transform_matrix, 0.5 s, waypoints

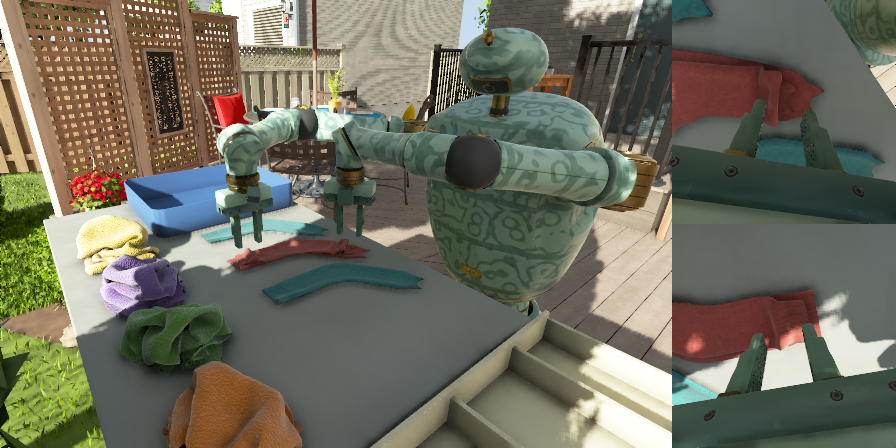R 634 -282 857, 0 0 -100, 100 1 0, 37. L 423 -178 860, -1 1 -100, -55 83 1, 37. Base. Camera 977 454 1232, -58 -71 -39, -78 63 1
right matrix: -0.006 1.000 -0.001 0.634 1.000 0.006 -0.004 -0.282 -0.004 -0.001 -1.000 0.857; gripper: 0.037
left matrix: -0.834 -0.552 -0.007 0.423 -0.552 0.834 0.005 -0.178 0.003 0.008 -1.000 0.860; gripper: 0.037
base: 0.000 0.000 0.000

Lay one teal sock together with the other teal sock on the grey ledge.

right matrix: -0.006 1.000 -0.003 0.634 1.000 0.006 -0.005 -0.282 -0.005 -0.003 -1.000 0.860; gripper: 0.034
left matrix: -0.836 -0.549 -0.007 0.423 -0.549 0.836 0.006 -0.178 0.002 0.009 -1.000 0.862
base: 0.000 -0.001 0.000
